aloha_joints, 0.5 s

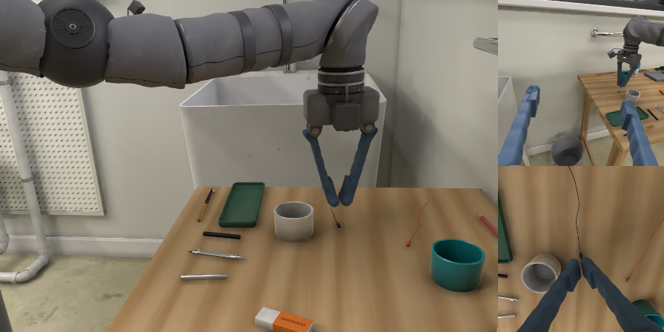R joints 64 -13 -28 31 58 -115 -31, 678 -13 54, 0 0 -100, 100 8 0, 2. L joints 26 103 -77 142 94 46 123, 417 327 221, 91 -38 -18, -40 -91 -12, 124. Camera 582 -636 338, -6 94 -35, 100 4 -5
[0.456, 1.804, -1.336, 2.472, 1.638, 0.798, 2.143, 1.00, 1.124, -0.224, -0.487, 0.543, 1.014, -2.015, -0.536, 0.02]

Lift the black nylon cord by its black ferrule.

[0.456, 1.804, -1.336, 2.472, 1.638, 0.799, 2.142, 1.00, 1.141, -0.238, -0.512, 0.447, 0.983, -1.909, -0.601, 0.05]
